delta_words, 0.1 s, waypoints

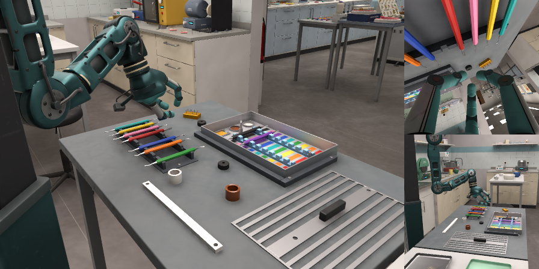R -93 314 872, 40 72 57, -3 -61 79, 22, tips 0 -20 152, 17 10 153, -17 10 153. Base. Camera 402, -1 42 91, 100 2 0

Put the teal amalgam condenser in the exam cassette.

R left 21 away 5 tipnear 8 ccw 15 tipright 7 close 1t500500500i500500500m500500500 B500500500
